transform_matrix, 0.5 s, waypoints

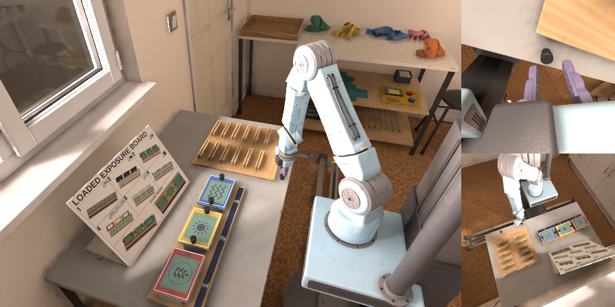R 314 -239 783, 0 -1 -100, 52 -85 1, 35. Base. Camera 244 689 1665, 24 -72 -65, -95 -30 -1
matrix: 0.853 0.521 0.002 0.314 0.521 -0.853 -0.010 -0.239 -0.004 0.009 -1.000 0.783; gripper: 0.035
base: 0.000 0.000 0.000

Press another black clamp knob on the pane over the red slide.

matrix: 0.853 0.521 0.002 0.316 0.521 -0.853 -0.010 -0.240 -0.004 0.009 -1.000 0.771
